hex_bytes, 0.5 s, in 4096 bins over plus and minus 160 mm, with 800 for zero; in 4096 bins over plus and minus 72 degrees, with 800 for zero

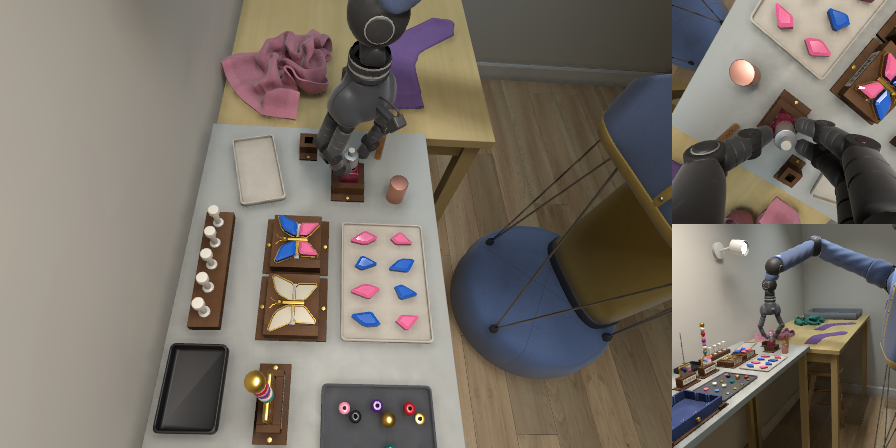R 62 550 452, -2 100 -2, -84 -3 -54, 26, tips 0 -25 176, 15 23 177, -15 25 178. Camera 637, 5 87 49, 100 -6 0

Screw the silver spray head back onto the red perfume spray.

7D980B7FC80682324DCA18008008008008008008007EE801
